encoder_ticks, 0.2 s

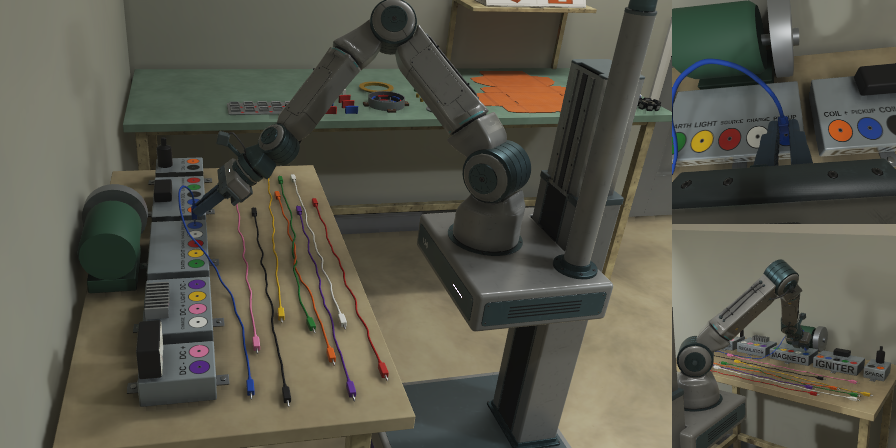R joints 54 45 49 113 38 -20 -69, 677 -133 891, 76 -2 -64, -3 -100 0, 11. Torso joints 460. Base. Camera 715 1209 1580, -22 -85 -48, -97 22 5
2659,2556,2611,3337,2478,1823,1268,11,460,0,0,2048

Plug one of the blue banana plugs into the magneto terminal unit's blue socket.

2660,2568,2613,3337,2467,1815,1271,0,460,0,0,2048
